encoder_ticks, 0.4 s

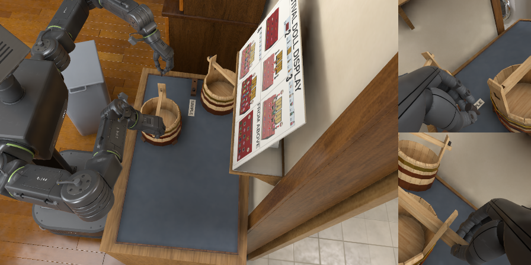R joints 116 18 -108 123 62 -69 111, 439 51 199, 4 17 -99, 99 10 6, 8, tips 13 27 105, 18 48 105, 4 46 106, -10 46 102, -24 43 92. L joints 103 88 -90 125 95 -61 29, 433 281 237, -7 -25 -97, -97 26 0, 7, tips 12 -29 104, 20 -49 105, 5 -49 105, -8 -35 51, -18 -33 47. Torso joints 618. Base. Camera 571 -463 1183, 2 46 -89, 99 8 6
3366,2252,818,3443,2755,1267,3315,8,13,27,105,18,48,105,4,46,106,-10,46,102,-24,43,92,3221,3045,1028,3473,3130,1351,2379,7,12,-29,104,20,-49,105,5,-49,105,-8,-35,51,-18,-33,47,618,0,0,2048

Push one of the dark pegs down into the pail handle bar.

3363,2238,823,3433,2758,1264,3318,0,14,36,102,18,43,103,3,43,104,-10,46,102,-23,43,92,3221,3044,1028,3473,3130,1351,2379,0,13,-33,103,19,-48,104,5,-48,104,-8,-35,51,-18,-33,47,618,0,0,2048
